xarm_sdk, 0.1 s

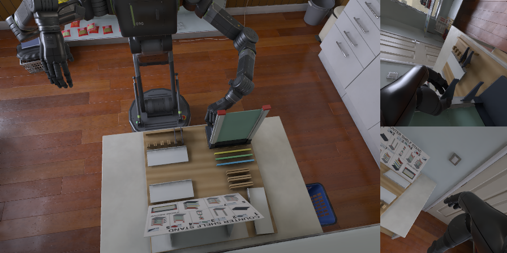R 472 -281 1317, 0 0 -100, 100 0 0, 96, tips 15 -12 123, 21 106 124, 4 106 125, -13 107 122, -28 104 102. L 569 254 999, 49 -8 -87, 3 100 -8, 13, tips 15 -33 124, 24 -61 126, 6 -61 125, -10 -41 65, -22 -39 59. Base. Camera 1096 19 1981, -47 11 -88, 15 99 4
right.set_servo_cartesian([472.1, -281.5, 1316.7, 179.8, 0.0, 90.0])
right.set_gripper_position(850)
right.move_thumb(15.0, -12.0, 123.1)
right.move_index(21.1, 105.7, 124.2)
right.move_middle(4.0, 106.3, 125.3)
right.move_ring(-12.5, 106.7, 121.6)
right.move_little(-28.1, 104.4, 102.2)
left.set_servo_cartesian([569.2, 254.5, 999.2, -174.9, 29.7, -179.2])
left.set_gripper_position(116)
left.move_thumb(15.4, -32.8, 124.1)
left.move_index(23.6, -60.9, 125.9)
left.move_middle(6.2, -60.8, 125.4)
left.move_ring(-10.0, -41.0, 65.3)
left.move_little(-21.8, -39.4, 59.5)
base.move(0.0, 0.0, 0.0)

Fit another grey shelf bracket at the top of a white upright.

right.set_servo_cartesian([472.1, -281.4, 1316.7, 179.8, 0.0, 90.0])
left.set_servo_cartesian([566.8, 254.1, 1004.0, -174.9, 29.7, -179.2])
left.set_gripper_position(114)
left.move_thumb(15.4, -33.4, 124.2)
left.move_index(23.6, -60.7, 125.9)
left.move_middle(6.1, -60.9, 125.4)
left.move_ring(-10.0, -40.1, 65.5)
left.move_little(-21.4, -39.6, 58.9)
